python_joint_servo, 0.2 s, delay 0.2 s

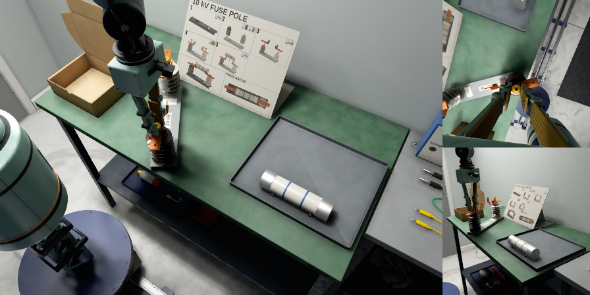R joints 46 25 142 -1 13 -147, 354 -341 181, 0 -1 -100, -98 -20 0, 25. Torso joints 231. Base. Camera -73 -871 918, 49 35 -80, 55 -83 -3
arm.servo_j([0.809, 0.442, 2.471, -0.014, 0.225, -2.565])
arm.gripper.move(0.025)
torso.move(0.231)
base.move(0.000, 0.000, 0.000)

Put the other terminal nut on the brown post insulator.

arm.servo_j([0.814, 0.449, 2.468, 0.011, 0.226, -2.005])
arm.gripper.move(0.014)
